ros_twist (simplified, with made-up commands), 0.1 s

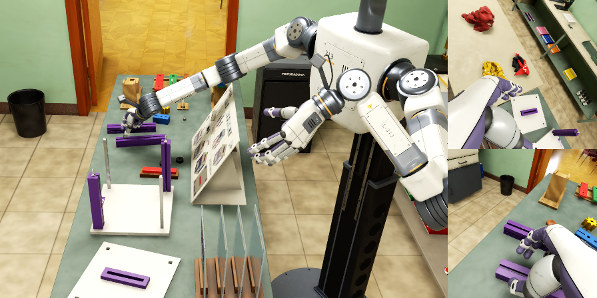R 504 -713 64, 40 -15 -91, -35 -94 0, 40, tips 15 19 124, 23 74 125, 6 75 125, -10 40 66, -22 39 60. L 530 174 546, 37 -79 -49, -72 -57 39, 96, tips 15 12 123, 21 -106 124, 4 -106 125, -13 -107 122, -28 -104 102. Base. Camera 1145 944 1134, -47 -70 -54, -85 53 5

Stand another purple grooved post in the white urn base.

right_twist: {linear: {x: 0.004, y: -0.001, z: -0.049}, angular: {x: 0.00, y: 0.00, z: 0.00}}
right_gripper: {position: 0.040}
right_thumb: {thumb_x: 0.000, thumb_y: 0.000, thumb_z: 0.000}
right_index: {index_x: 0.000, index_y: 0.000, index_z: 0.000}
right_middle: {middle_x: 0.000, middle_y: 0.000, middle_z: 0.000}
right_ring: {ring_x: 0.000, ring_y: 0.000, ring_z: 0.000}
right_little: {little_x: 0.000, little_y: 0.000, little_z: 0.000}
left_twist: {linear: {x: 0.000, y: 0.000, z: 0.000}, angular: {x: 0.00, y: 0.00, z: 0.00}}
left_gripper: {position: 0.096}
left_thumb: {thumb_x: 0.000, thumb_y: 0.000, thumb_z: 0.000}
left_index: {index_x: 0.000, index_y: 0.000, index_z: 0.000}
left_middle: {middle_x: 0.000, middle_y: 0.000, middle_z: 0.000}
left_ring: {ring_x: 0.000, ring_y: 0.000, ring_z: 0.000}
left_little: {little_x: 0.000, little_y: 0.000, little_z: 0.000}
cmd_vel: {linear: {x: 0.000, y: 0.000}, angular: {z: 0.00}}
